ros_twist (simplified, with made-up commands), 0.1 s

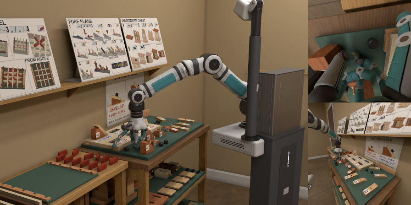R 317 588 856, -1 0 -100, 75 -66 0, 21, tips 0 -15 147, 110 -35 131, 11 16 148, -11 17 147, 20 7 93. Base. Camera -1106 1687 1473, 74 -63 -22, -65 -76 0

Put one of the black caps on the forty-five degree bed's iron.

twist: {linear: {x: 0.000, y: 0.000, z: 0.000}, angular: {x: 0.00, y: 0.00, z: 0.00}}
gripper: {position: 0.006}
thumb: {thumb_x: 0.000, thumb_y: 0.000, thumb_z: 0.000}
index: {index_x: 0.000, index_y: 0.000, index_z: 0.000}
middle: {middle_x: 0.000, middle_y: 0.000, middle_z: 0.000}
ring: {ring_x: 0.000, ring_y: 0.000, ring_z: 0.000}
little: {little_x: 0.000, little_y: 0.000, little_z: 0.000}
cmd_vel: {linear: {x: 0.000, y: 0.000}, angular: {z: 0.00}}
